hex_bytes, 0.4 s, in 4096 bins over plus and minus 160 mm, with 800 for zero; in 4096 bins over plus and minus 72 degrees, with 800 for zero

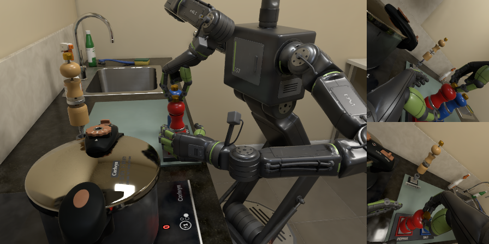R -22 287 751, -2 100 1, -96 -2 29, 15, tips 13 32 123, 24 61 125, 6 63 125, -10 43 56, -22 42 51. L -7 356 686, -20 8 98, 98 0 20, 76, tips 15 -1 124, 21 -92 125, 4 -92 125, -13 -93 122, -27 -94 107. Base. Camera 487, 0 44 90, 100 0 0

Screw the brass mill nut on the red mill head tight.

7F07FD8057FB7FF833FFE8008008008008008008027F27FF80080080080080080080580680680080080036F800800800800800800800800800800800800800800800800800800
